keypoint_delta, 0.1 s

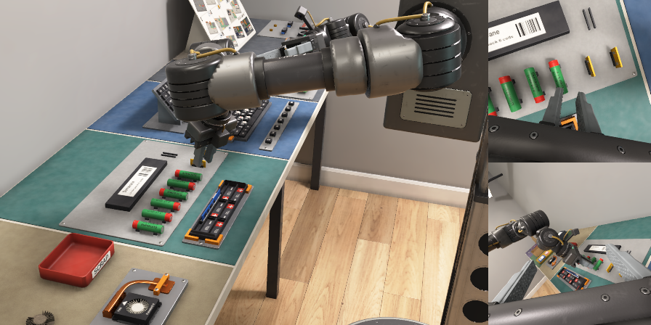R 82 489 1451, -78 7 -62, -55 39 74, 110. L -85 688 1287, -22 94 25, 74 0 67, 22. Camera 745, 1 48 88, 100 -2 0

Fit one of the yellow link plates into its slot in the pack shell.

R500500500 L500501550472500488493500471
